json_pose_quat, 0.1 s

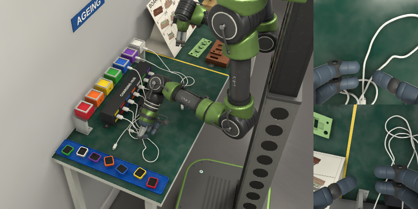R 338 -288 157, 8 1 -100, -15 99 0, 23, tips 0 -21 129, 12 19 130, -12 19 130. L 354 183 29, 2 5 -100, 32 94 5, 16, tips 0 17 130, 12 -16 131, -12 -16 131. Base. Camera 36 1174 1292, 19 -67 -72, -96 -27 0
{"right": {"position": [0.338, -0.288, 0.157], "rotation": [0.039, -0.076, 0.996, 0.004], "gripper": 0.023, "thumb": [0.000, -0.021, 0.129], "index": [0.012, 0.019, 0.130], "middle": [-0.012, 0.019, 0.130]}, "left": {"position": [0.354, 0.183, 0.029], "rotation": [0.007, 0.164, 0.986, 0.026], "gripper": 0.016, "thumb": [0.000, 0.017, 0.130], "index": [0.012, -0.016, 0.131], "middle": [-0.012, -0.016, 0.131]}, "base": [0.000, 0.000, 0.000]}

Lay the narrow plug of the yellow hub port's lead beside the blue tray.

{"left": {"position": [0.353, 0.183, 0.027], "rotation": [0.007, 0.172, 0.985, 0.026]}}
